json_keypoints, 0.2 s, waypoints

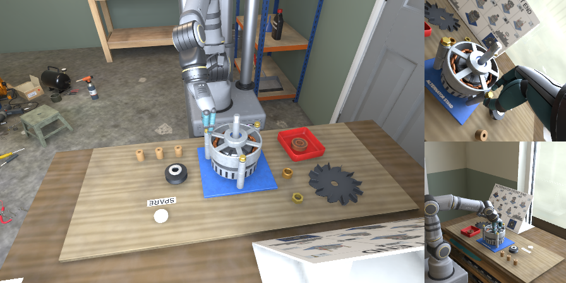R 417 -73 133, -2 -1 -100, 99 13 -3, 12, tips 13 22 104, 13 57 105, 5 37 58. Base. Camera 913 -127 527, -74 10 -67, 14 99 -1
{"arm": {"points": [420.1, -71.9, 253.4, 401.2, -75.0, 133.8, 433.1, -70.7, 133.0], "thumb": [13.3, 22.2, 104.2], "index": [12.9, 57.2, 105.2], "middle": [5.3, 36.9, 58.3]}, "base": [0.0, 0.0, 0.000]}

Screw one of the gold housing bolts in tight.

{"arm": {"points": [420.1, -70.9, 253.6, 407.2, -83.6, 133.8, 430.1, -59.4, 133.4], "thumb": [13.4, 21.2, 104.4], "index": [12.7, 57.7, 104.9], "middle": [5.3, 36.8, 60.0]}, "base": [0.4, -0.2, 0.000]}
